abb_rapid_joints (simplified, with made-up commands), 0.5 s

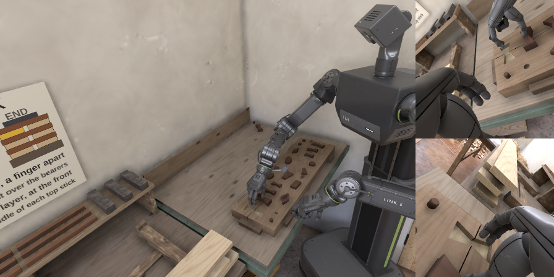R joints 35 22 -52 95 24 -62 24, 545 -27 92, 7 3 -100, 87 48 7, 49, tips 13 8 104, 20 71 105, 5 70 106, -9 34 55, -18 33 50. L joints 35 60 -53 123 48 -55 23, 458 176 155, 4 -3 -100, -82 57 -5, 50, tips 13 -8 104, 20 -70 105, 6 -71 106, -8 -34 55, -18 -33 50. Torso joints 801. Base. Camera 884 708 837, -18 -86 -47, -96 27 -11
T_ROB_R: MoveAbsJ [35.2,22.0,-52.0,95.0,24.4,-62.1,24.4], v10, fine, tool0;
T_ROB_R: g_MoveTo 49.4;
T_ROB_R: Set_thumb [12.8,8.4,104.1];
T_ROB_R: Set_index [19.7,70.5,105.4];
T_ROB_R: Set_middle [5.2,70.3,105.6];
T_ROB_R: Set_ring [-8.6,34.3,54.9];
T_ROB_R: Set_little [-18.1,33.0,49.7];
T_ROB_L: MoveAbsJ [34.9,60.3,-52.7,123.0,48.5,-54.5,22.8], v10, fine, tool0;
T_ROB_L: g_MoveTo 49.5;
T_ROB_L: Set_thumb [12.8,-8.2,104.3];
T_ROB_L: Set_index [20.3,-70.0,105.1];
T_ROB_L: Set_middle [5.6,-70.6,105.5];
T_ROB_L: Set_ring [-8.2,-34.1,55.3];
T_ROB_L: Set_little [-18.0,-32.8,49.7];
Set_torso [800.9];
Set_base [0.0,0.0,0.0];

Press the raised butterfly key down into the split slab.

T_ROB_R: MoveAbsJ [34.2,21.2,-52.5,90.8,24.2,-58.6,23.2], v40, fine, tool0;
T_ROB_R: g_MoveTo 51.2;
T_ROB_R: Set_thumb [12.1,6.1,105.5];
T_ROB_R: Set_index [19.6,70.9,105.4];
T_ROB_R: Set_middle [5.2,70.4,105.6];
T_ROB_R: Set_ring [-8.6,34.3,55.0];
T_ROB_R: Set_little [-17.3,33.1,49.1];
T_ROB_L: MoveAbsJ [35.3,59.8,-52.8,122.1,48.9,-54.6,22.2], v10, fine, tool0;
T_ROB_L: g_MoveTo 49.6;
T_ROB_L: Set_thumb [12.1,-8.8,104.5];
T_ROB_L: Set_index [20.3,-69.7,105.1];
T_ROB_L: Set_middle [5.6,-70.1,105.5];
T_ROB_L: Set_ring [-8.2,-34.3,55.4];
T_ROB_L: Set_little [-17.9,-32.8,49.7];
Set_base [-0.1,-0.1,0.0];
